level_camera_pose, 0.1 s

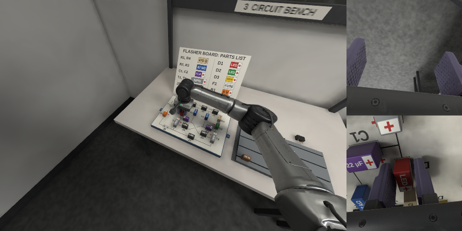R 57 531 444, -1 100 -1, -89 0 46, 27. L -564 288 66, 0 100 0, 43 0 90, 94. Base. Head -25 52. Camera 552, 0 79 62, 100 0 0
R514633361499600499411500546027 L359572266500600500543500590094 B500500500 E500500

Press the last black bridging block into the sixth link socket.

R514631361
